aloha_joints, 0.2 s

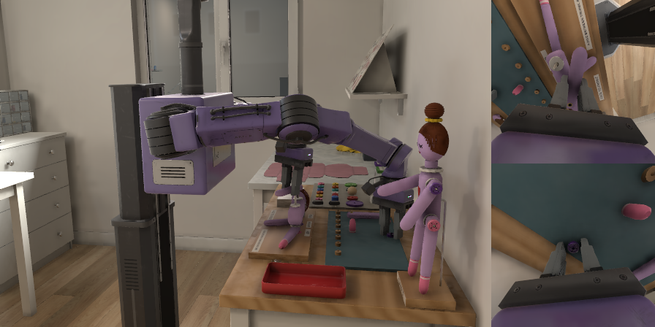R joints 99 -1 55 55 -37 -80 20, 591 -3 21, 0 0 -100, -77 64 0, 31. L joints 87 26 96 122 -46 -116 -165, 319 14 126, -9 -1 -100, -86 50 8, 22. Torso joints 679. Base. Camera 451 -1228 438, -20 96 -19, 98 20 -2
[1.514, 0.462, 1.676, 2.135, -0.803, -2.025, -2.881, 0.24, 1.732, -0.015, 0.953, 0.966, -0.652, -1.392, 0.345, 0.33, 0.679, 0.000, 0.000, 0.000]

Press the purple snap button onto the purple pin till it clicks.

[1.478, 0.462, 1.659, 2.138, -0.857, -2.009, -2.891, 0.00, 1.731, -0.015, 0.953, 0.966, -0.652, -1.392, 0.345, 0.33, 0.679, 0.000, 0.000, 0.000]
